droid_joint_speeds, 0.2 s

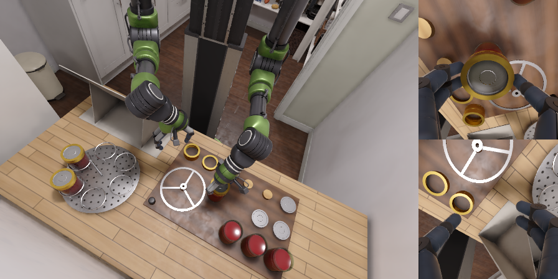R joints -26 -6 109 41 -104 94, 349 -12 190, 0 0 -100, 53 -85 0, 77, tips 0 -48 146, 12 47 146, -12 47 147. L joints 3 -14 106 28 -62 133, 424 193 125, -1 0 -100, 80 -60 -1, 65, tips 0 41 145, 12 -41 147, -12 -41 146. Torso joints 807. Base. Camera 703 122 800, -56 -2 -83, -26 95 15

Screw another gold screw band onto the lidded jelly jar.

[0.00, 0.01, -0.01, 0.00, 0.00, 0.00, 0.39, 0.000, 0.000, 0.000, 0.000, 0.000, 0.000, 0.000, 0.000, 0.000, -0.25, -0.27, 0.12, -0.90, 0.53, 1.51, 0.60, 0.000, 0.000, 0.000, 0.000, 0.000, 0.000, 0.000, 0.000, 0.000, 0.000, 0.000, 0.000, 0.00]
